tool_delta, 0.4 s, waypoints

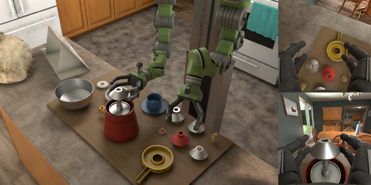R -94 807 1023, -65 -10 -75, -76 -2 65, 74, tips 18 -45 147, 18 45 146, -18 46 147, -18 -46 147. L 155 817 833, -26 77 -59, -91 1 41, 93, tips 18 55 147, 18 -54 147, -18 -54 147, -18 54 147. Base. Camera 1057, -1 63 78, 100 1 0

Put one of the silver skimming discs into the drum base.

R493501499500499500501t500500500i500500500m500491500r500508500 L500500500500500500501t500500500i500500500m500500500r500500500 B500500500
